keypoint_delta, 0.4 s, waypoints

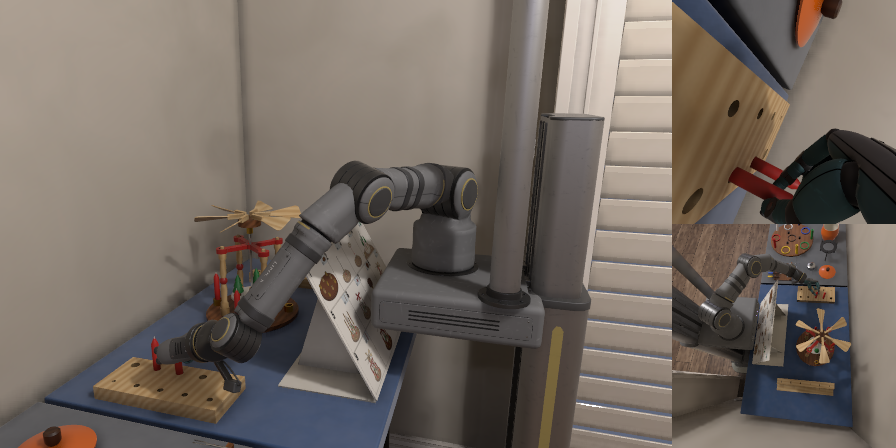R -296 468 843, -20 47 86, -97 0 -23, 2, tips 13 30 104, 13 52 105, 5 37 58. Base. Camera 537, 0 25 97, 100 0 0

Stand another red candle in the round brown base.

R502474502496499500505499502t501509497i501492498m500500497 B500500500
